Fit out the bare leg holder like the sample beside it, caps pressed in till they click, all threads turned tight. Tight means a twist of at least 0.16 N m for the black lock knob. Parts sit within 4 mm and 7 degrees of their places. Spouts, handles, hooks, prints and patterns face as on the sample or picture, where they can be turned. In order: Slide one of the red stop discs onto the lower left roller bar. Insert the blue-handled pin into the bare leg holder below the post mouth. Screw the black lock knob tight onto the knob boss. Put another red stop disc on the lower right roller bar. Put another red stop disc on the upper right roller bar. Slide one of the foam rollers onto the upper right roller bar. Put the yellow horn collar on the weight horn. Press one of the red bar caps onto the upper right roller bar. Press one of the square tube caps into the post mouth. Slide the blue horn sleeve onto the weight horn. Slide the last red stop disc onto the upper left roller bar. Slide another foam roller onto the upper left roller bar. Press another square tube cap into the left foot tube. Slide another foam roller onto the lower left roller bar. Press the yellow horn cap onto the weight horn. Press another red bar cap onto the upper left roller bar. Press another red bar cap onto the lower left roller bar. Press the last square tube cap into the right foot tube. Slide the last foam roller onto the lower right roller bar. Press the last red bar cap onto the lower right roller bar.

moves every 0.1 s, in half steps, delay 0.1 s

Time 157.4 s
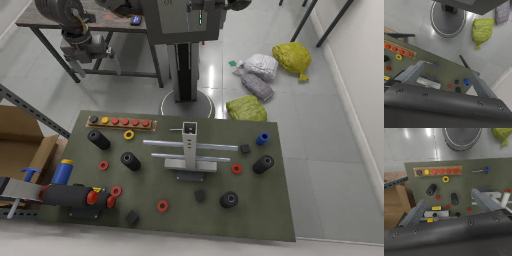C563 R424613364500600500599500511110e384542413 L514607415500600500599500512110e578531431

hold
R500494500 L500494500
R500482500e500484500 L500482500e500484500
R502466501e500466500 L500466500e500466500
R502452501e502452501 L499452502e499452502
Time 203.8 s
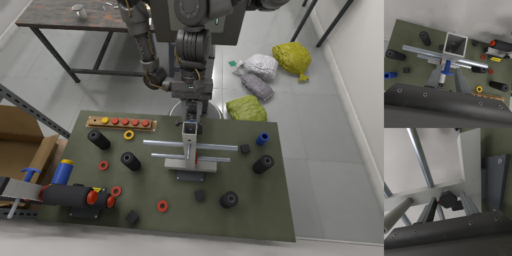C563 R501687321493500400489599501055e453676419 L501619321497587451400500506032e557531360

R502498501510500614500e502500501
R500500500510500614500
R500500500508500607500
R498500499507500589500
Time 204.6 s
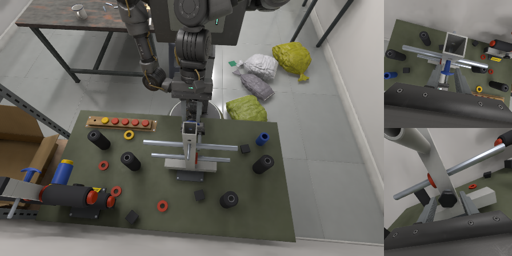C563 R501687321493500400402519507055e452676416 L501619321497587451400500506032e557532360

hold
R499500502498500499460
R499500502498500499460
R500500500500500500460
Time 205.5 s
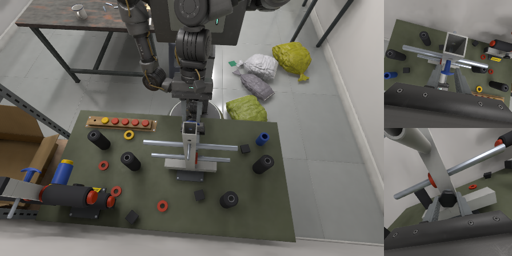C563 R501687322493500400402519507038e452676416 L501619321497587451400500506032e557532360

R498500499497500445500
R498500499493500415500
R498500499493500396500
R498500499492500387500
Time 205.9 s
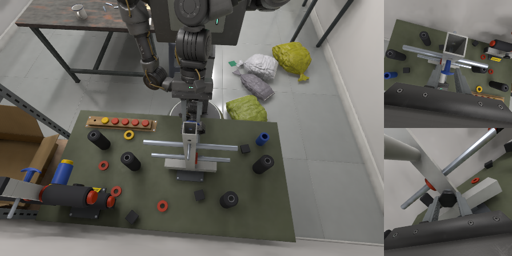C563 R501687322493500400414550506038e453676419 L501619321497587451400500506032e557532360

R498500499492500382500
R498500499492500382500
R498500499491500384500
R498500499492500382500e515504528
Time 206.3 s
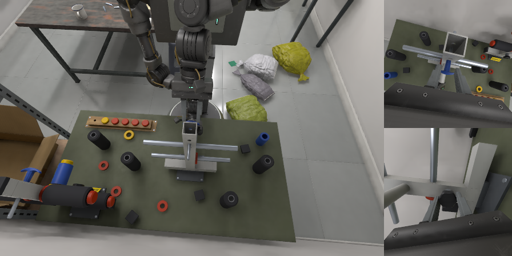C563 R501687321493500400475597502038e457678425 L501619321497587451400500506032e557532360

R498500499492500382500
R498502499490500381500e506502511
R498502499492500382500e498500499
R498502499491500384500e498500499
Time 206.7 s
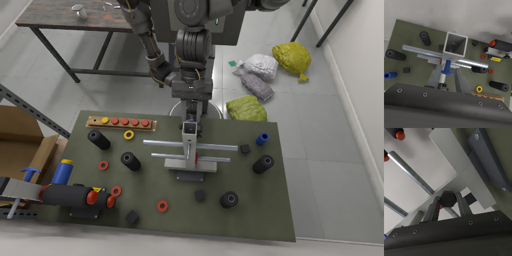C563 R501687321493500400554584496038e460678430 L501619321497587451400500506032e557532360

R498502499491500384500e501500503
R498502499491500384500e498500499
R498502499491500384500e496500494
R498502499491500384500e500500500
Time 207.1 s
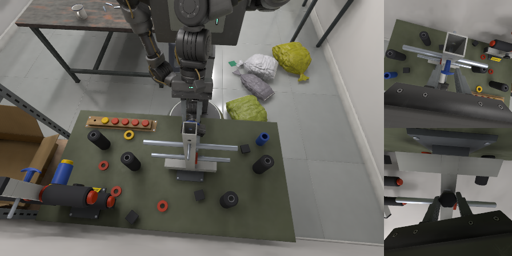C563 R501687321493500400598519493038e459678430 L501619321497587451400500506032e557532360

R498502499490500381500e500500500
R500502500491500384500e501500498
R500502500491500384500e499500497
R500502500491500384500e501500498
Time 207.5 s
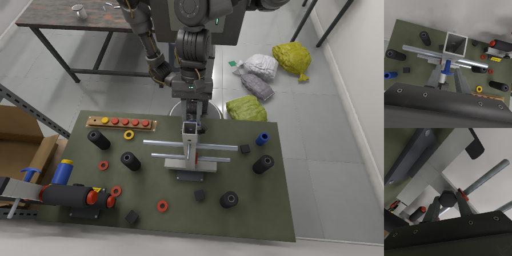C563 R501687321493500400581442494038e459678429 L501619321497587451400500506032e557532360

R500502500490500381500e500500496
R500502500491500384500e503500499
R500502500491500384500e502500501
R500500500491500384500e501500498
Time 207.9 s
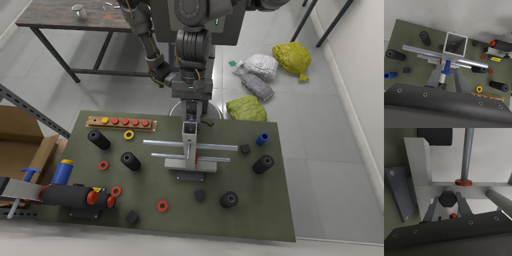C563 R501687321493500400514401499038e459678429 L501619321497587451400500506032e557532360

R500500500491500384500e503500499
R500500500491500384500e504500502
R500500500490500386500e504500500
R500500500493500400500e504500500
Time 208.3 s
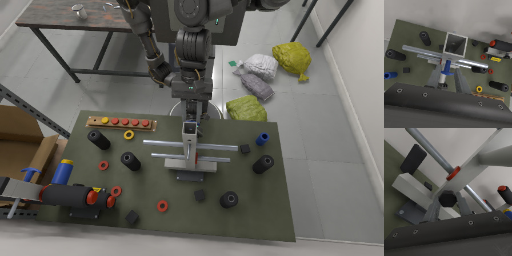C563 R501687321493500400438421504038e459678429 L501619321497587451400500506032e557532360

R500500500495500422500e503500499
R500500500497500454500
R500500500499500482500
hold
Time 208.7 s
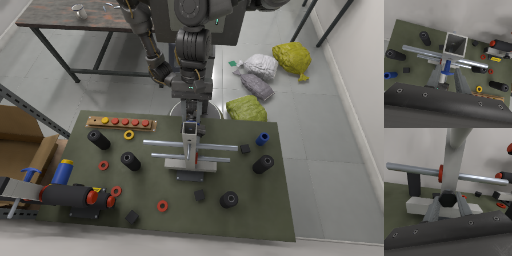C563 R501687321493500400406466506038e459678429 L501619321497587451400500506032e557532360

hold
R500500500500500500517
hold
hold
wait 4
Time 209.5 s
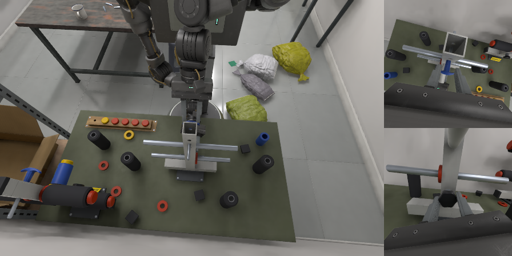C563 R501687321493500400406467506047e459678430 L501619321497587451400500506032e557532360

hold
R500500500500500504500
R500500500502500527500
R500500500503500555500e489498480
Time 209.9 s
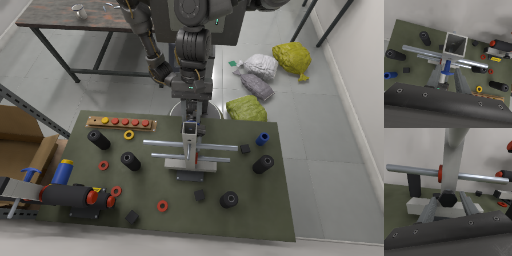C563 R501688321493500400407465506055e459678429 L501619321497587451400500506032e557532360

R500498500507500585500
R498500499508502603500e483496467
R500500500510500614500
R500500500509500616500
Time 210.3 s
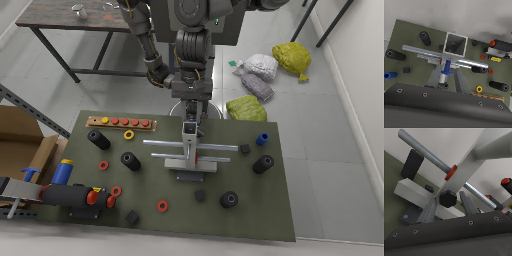C563 R501688321493500400444417504055e457678425 L501619321497587451400500506032e557532360

R500500500509500616500e487494469
R500500500509500616500e492496477
R500498500509500616500
R500500500510500614500e500500500
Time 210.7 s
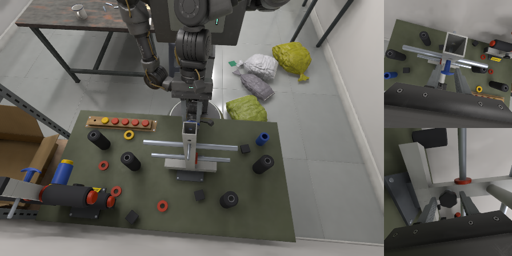C563 R501688321493500400522402499055e454677419 L501619321497587451400500506032e557532360

R500498500510500614500
R500500500510500614500e503500503
R500498500509500616500e503500503
R500500500509500616500
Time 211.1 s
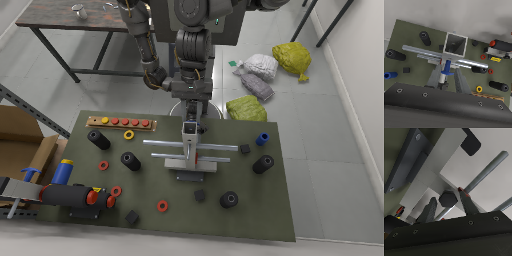C563 R501688321493500400585448494055e453676419 L501619321497587451400500506032e557532360

R500498500509500616500e502502501
R500500500509500616500
R502502501509500616500e503502503
R500500500509500616500e503500503
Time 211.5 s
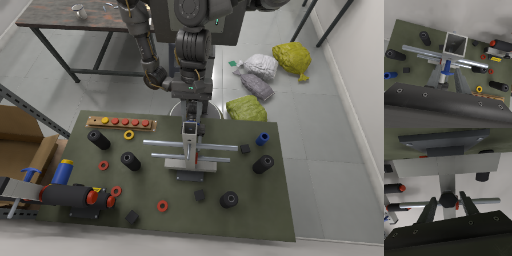C563 R501687321493500400596526494055e453677419 L501619321497587451400500506032e557532360

R500500500509500616500
R500498500509500616500e500500500
R500500500509500616500
R499502502509500616500e502502505
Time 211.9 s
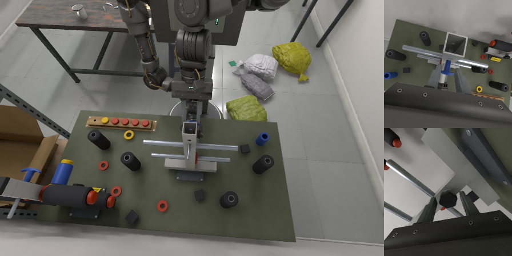C563 R501687321493500400547588497055e453676418 L501619321497587451400500506032e557532360

R500498500509500616500e502500505
R500500500509500616500
R500498500508500613500e502500501
R500500500509500616500
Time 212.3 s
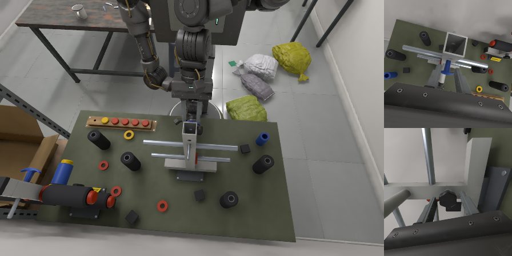C563 R501687321494500400469595502055e453676418 L501619321497587451400500506032e557532360

R499502502509500616500e505502504
R500498500508500613500
R500500500508500598500
R500498500505500578500
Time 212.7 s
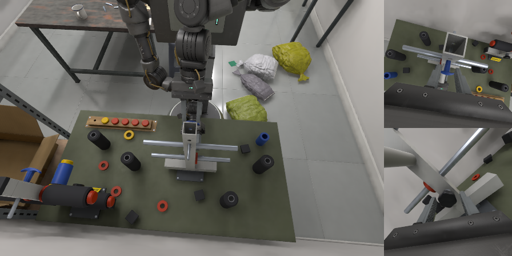C563 R501687321493500400411545506055e453677418 L501619321497587451400500506032e557532360

R500502500504500545500
hold
R500500500
hold
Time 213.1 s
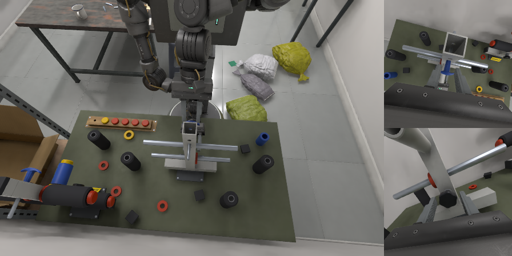C563 R501687321493500400402519507055e453676416 L501619321497587451400500506032e557532360

hold
R500500500500500500460
R500500500500500500460
R500500500500500500460
R500500500500500500460
R499500502500500500461
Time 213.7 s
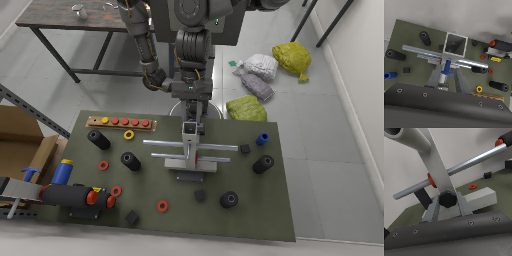C563 R501688321493500400402519507039e453676416 L501619321497587451400500506032e557532360

hold
R500500500499500487500
R500500500497500460500
R500500500494500429500
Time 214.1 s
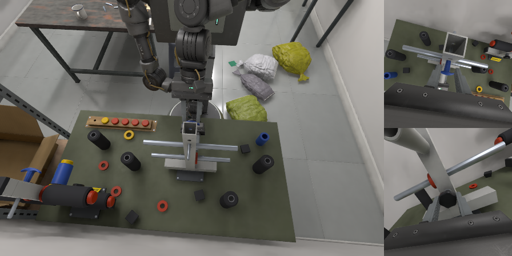C563 R501688321493500400403525507038e453676416 L501619321497587451400500506032e557532360

R500500500493500405500
R500500500492500391500
R500500500491500384500e513506527
R497500501491500384500
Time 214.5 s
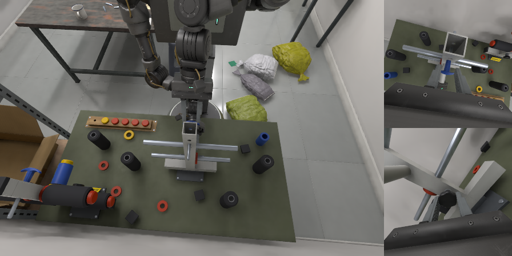C563 R501687321493500400440580504038e455677421 L501619321497587451400500506032e557532360

R497500501491500384500
R497500501491500384500
R497500501491500384500e517502526
R497500501491500384500e510500513
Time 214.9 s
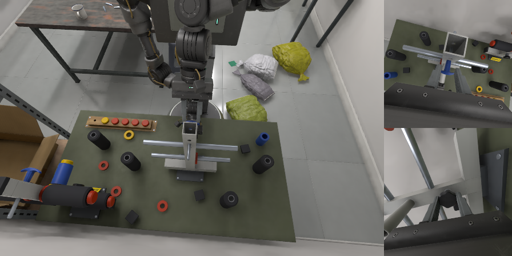C563 R501687321493500400516599499038e458678427 L501619321497587451400500506032e557532360

R497502501491500384500e504500506
R498502499491500384500e501502503
R498502499491500384500e498502499
R500502500491500384500e496500494
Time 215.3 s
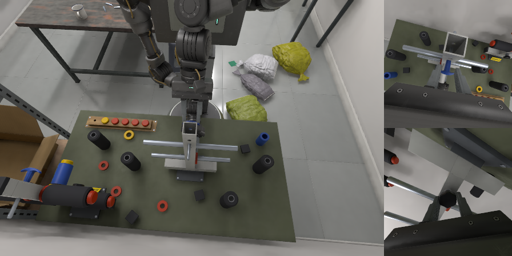C563 R501687321493500400583556494038e459678429 L501619321497587451400500506032e557532360

R500502500490500386500e500500500
R500502500491500384500e501500503
R500502500491500384500e498500499
R500502500491500384500e497498497
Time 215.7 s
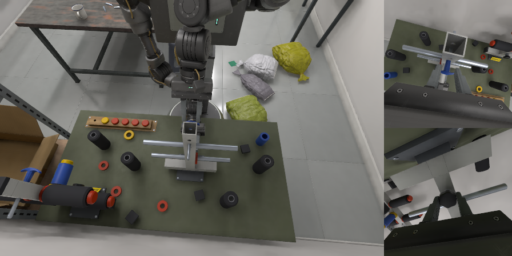C563 R501687321493500400597478493038e459678429 L501619321497587451400500506032e557532360

R500502500490500386500e500500500
R500502500491500384500e502500501
R500502500491500384500e500500500
R500502500491500384500e501498498
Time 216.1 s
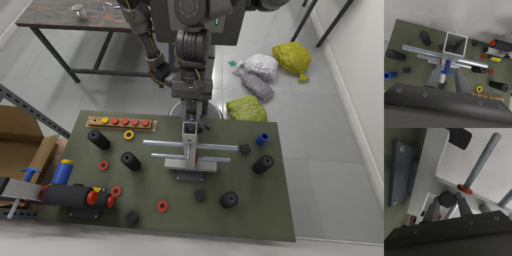C563 R501687321493500400552414496038e459678429 L501619321497587451400500506032e557532360

R502502501491500384500e499500497
R502502501491500384500e501500498
R502500501491500384500e502500501
R502500501491500384500e502500501
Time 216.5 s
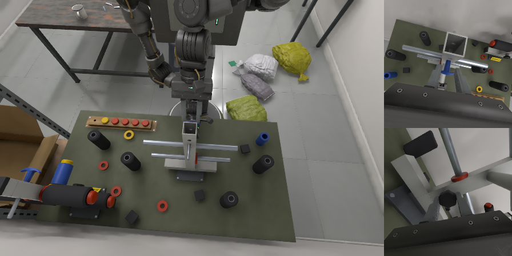C563 R501687321493500400474403502038e459678428 L501619321497587451400500506032e557532360

R502500501491500384500e502500501
R502500501491500395500e504500502
R500500500493500411500e502500501
R500500500494500439500
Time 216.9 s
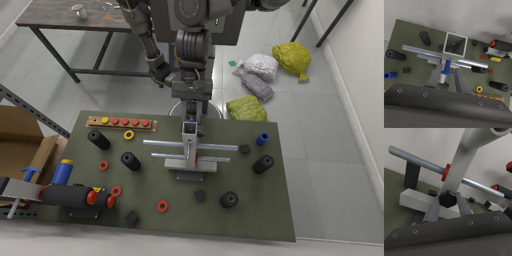C563 R501687321493500400414449506038e459678429 L501619321497587451400500506032e557532360

R500500500497500471500
R500500500499500491500
hold
hold
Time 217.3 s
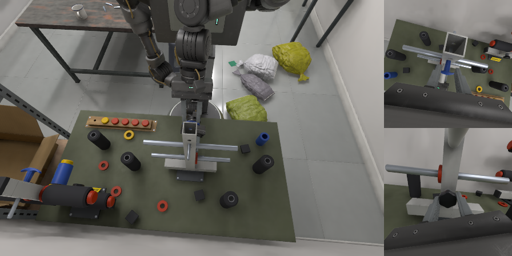C563 R501688321493500400406467506038e459678429 L501619321497587451400500506032e557532360

R500500500500500500517
hold
hold
hold
R500498500500500515500
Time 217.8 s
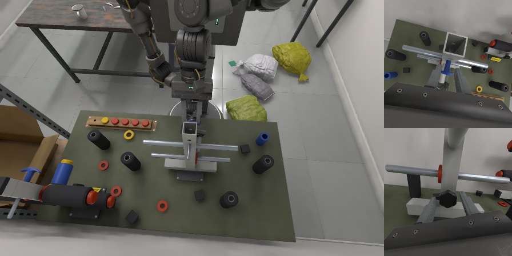C563 R501688321493500400406467506055e459678429 L501619321497587451400500506032e557532360

R500498500503500540500e492498484
R500500500506500569500
R500500500508500592500
R500502500508500607500e484498470
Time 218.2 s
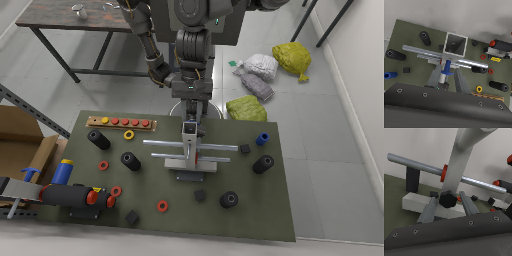C563 R501687321493500400417444506055e458678427 L501619321497587451400500506032e557531360

R500500500509500611500
R500500500508500613500e484494465
R500500500510500614500
R500500500510500614500
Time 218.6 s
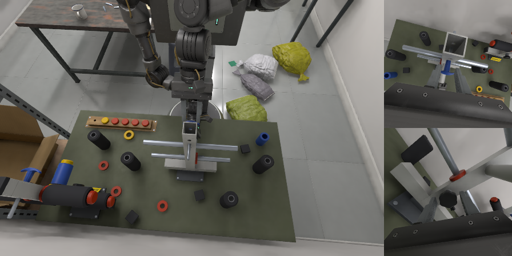C563 R501687321493500400478402502055e455677421 L501619321497587451400500506032e557532360

R502500501511500612500e497498490
R500498500508500613500e502500501
R500500500508500613500e502502505
R500500500509500611500
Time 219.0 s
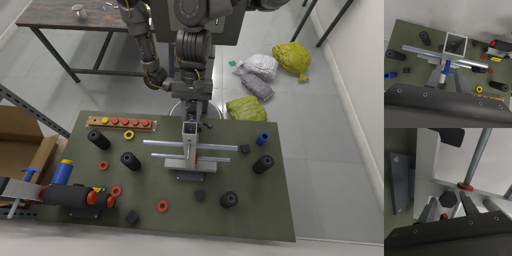C563 R501688321493500400555417496055e454676418 L501619321497587451400500506032e557532360

R500498500511500612500e501500503
R500498500510500614500
R501500503508500613500e502502505
R500500500509500611500e501502503
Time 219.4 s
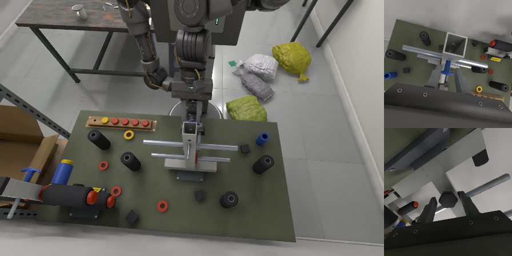C563 R501687321493500400598481493055e454676418 L501619321497587451400500506032e557531360

R500500500511500612500e501502503
R500498500509500611500e502500501
R500500500508500613500
R500500500508500613500e501500498
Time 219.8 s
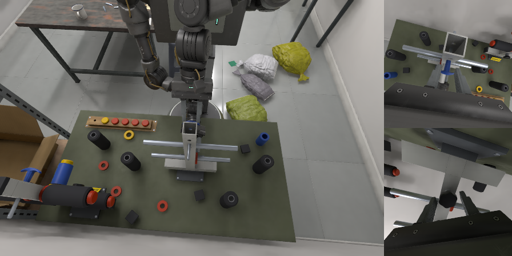C563 R501687321493500400583556494055e454677419 L501619321497587451400500506032e557532360

R500500500510500614500
R499502502511500612500e503500503
R500500500510500614500e501500503
R500500500508500613500e503500503
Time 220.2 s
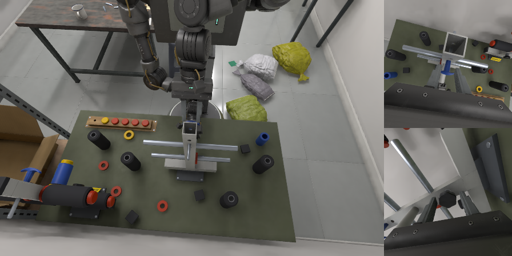C563 R501687321493500400518598499055e453676418 L501619321497587451400500506032e557532360

R500498500508500613500e502502501
R500498500508500603500
R500500500508500587500e501500503
R500500500504500560500e505502509
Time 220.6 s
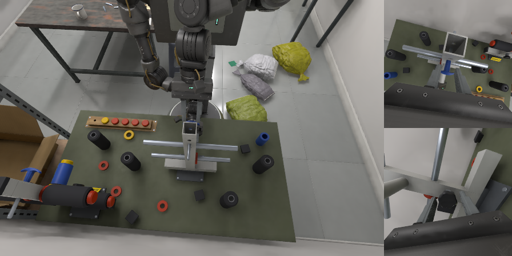C563 R501687321493500400445583504055e453677418 L501619321497587451400500506032e557532360

R499500502501500529500
hold
hold
hold
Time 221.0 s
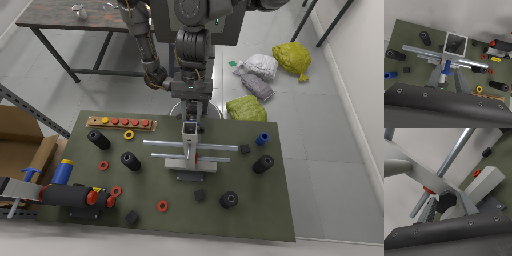C563 R501687321493500400424565505055e454677419 L501619321497587451400500506032e557532360

R500500500500500500460
R500500500500500500460
R500500500500500500460
hold
R500500500500500500460
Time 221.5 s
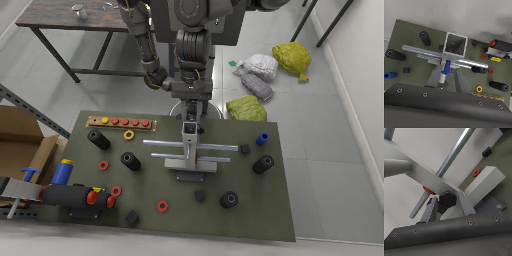C563 R501687321493500400424565505040e454677419 L501619321497587451400500506032e557532360

hold
R500500500500500496500
R500500500498500473500
R500500500496500446500
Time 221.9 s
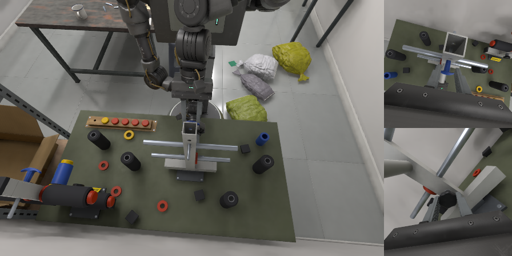C563 R501687321493500400426567505038e454677419 L501619321497587451400500506032e557532360

R500500500494500418500
R500500500491500399500
R500500500491500389500
R500500500492500387500
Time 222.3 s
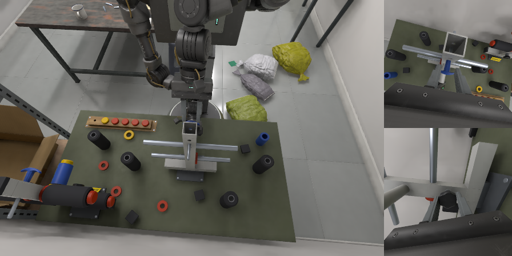C563 R501687321493500400476597502038e456678423 L501619321497587451400500506032e557532360

R500500500492500387500e516502524
R500500500490500386500e508500512
R500500500490500386500e501500503
R500500500491500389500e500500500
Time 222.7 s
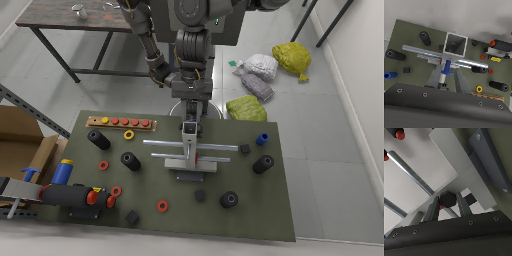C563 R501687321493500400553585496038e459678428 L501619321497587451400500506032e557532360

R500500500491500389500e500500500
R500502500492500387500e500500500
R500502500491500384500e500500500
R500502500490500386500e501500498
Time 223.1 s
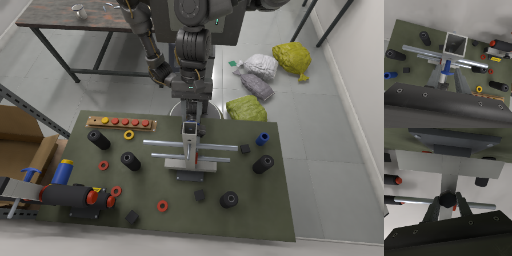C563 R501687321493500400597522493038e459678428 L501619321497587451400500506032e557532360

R500502500491500389500e500500500
R500502500490500386500e500500500
R500502500490500386500e501500498
R500502500490500386500e498500495
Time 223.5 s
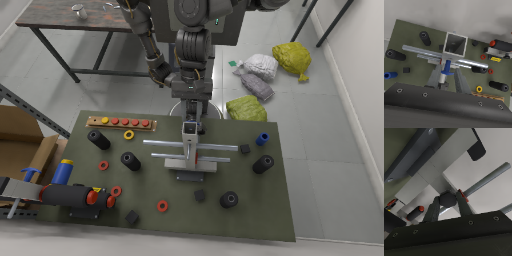C563 R501687321493500400584446494038e459678428 L501619321497587451400500506032e557532360

R500500500491500389500e502500501
R500500500490500386500e504500502
R500500500490500386500e501498498
R500500500492500387500e501500498
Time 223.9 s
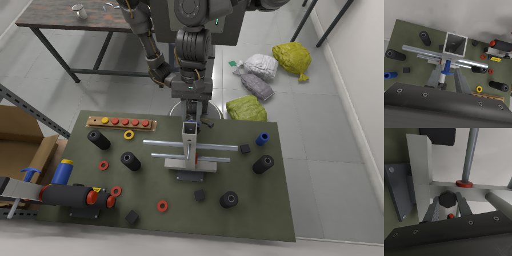C563 R501687321493500400520402499038e459678428 L501619321497587451400500506032e557532360

R500500500491500389500e503500499
R500500500490500386500e502500496
R500500500492500387500e504500502
R500500500491500389500e504500502
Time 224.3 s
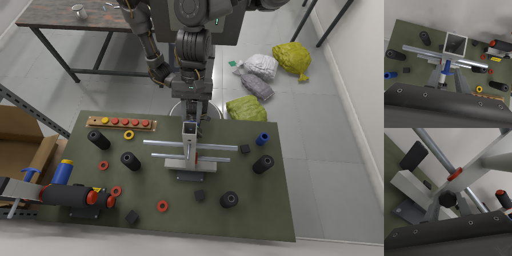C563 R501687320493500400445417504038e459678428 L501619321497587451400500506032e557532360

R500500500492500404500e503500499
R500500500493500426500
R500500500496500455500
hold
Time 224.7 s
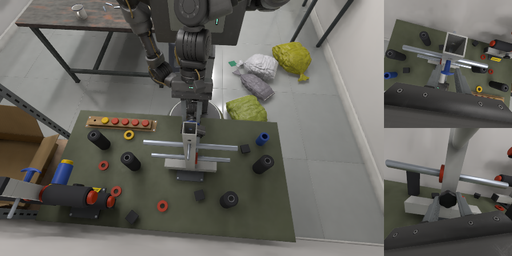C563 R501687320493500400407464506038e459678429 L501619321497587451400500506032e557532360

hold
hold
R500500500500500500517
hold
hold
